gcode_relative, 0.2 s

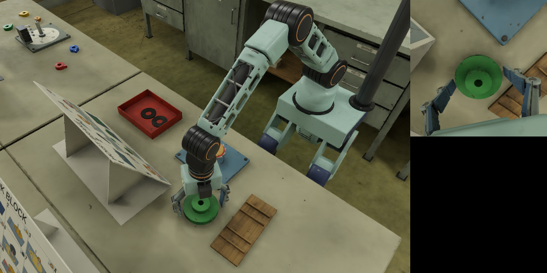R 604 -21 23, 1 0 -100, -84 54 -1, 118. Base. Camera 933 298 835, -49 -46 -74, -68 73 0

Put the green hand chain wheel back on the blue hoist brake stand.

G91 G1 X0.1 Y-0.1 Z-0.6 A0.0 B0.0 C0.0 S84.0
